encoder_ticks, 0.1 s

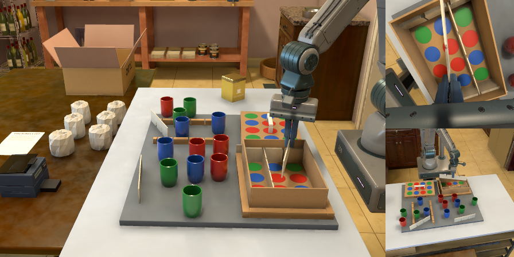R joints -4 9 26 123 -6 49 -40, 395 176 147, 0 -1 -100, 96 -29 0, 2. Torso joints 572. Base. Camera 613 1116 632, 3 -90 -43, -100 -4 0
2001,2150,2341,3449,1984,2605,1598,2,572,0,0,2048

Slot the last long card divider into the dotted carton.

1995,2149,2351,3465,1987,2595,1579,3,572,0,0,2048
